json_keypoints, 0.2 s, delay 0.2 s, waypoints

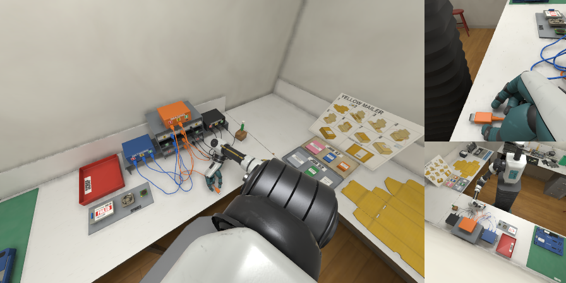R 236 -324 15, -55 30 -78, 44 90 3, 15, tips 15 26 124, 15 68 125, 6 44 74, -10 40 66, -22 39 59. Base. Head -50 48. Camera 41 -65 748, 43 -51 -75, -77 -64 0
{"arm": {"points": [301.9, -360.3, 108.6, 227.9, -340.2, 14.7, 243.2, -308.6, 15.9], "thumb": [15.0, 25.9, 124.4], "index": [15.2, 68.2, 125.5], "middle": [6.4, 43.8, 73.9], "ring": [-9.9, 40.2, 66.2], "little": [-21.5, 39.1, 59.5]}, "base": [0.0, 0.0, 0.000], "head": [-0.871, 0.838]}

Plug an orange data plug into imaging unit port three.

{"arm": {"points": [299.0, -361.0, 105.0, 224.7, -341.0, 11.1, 240.8, -308.1, 12.5], "thumb": [11.7, 23.7, 124.5], "index": [15.1, 67.7, 125.4], "middle": [6.3, 44.0, 74.0], "ring": [-9.9, 40.3, 66.4], "little": [-21.2, 39.0, 59.1]}, "head": [-0.868, 0.839]}
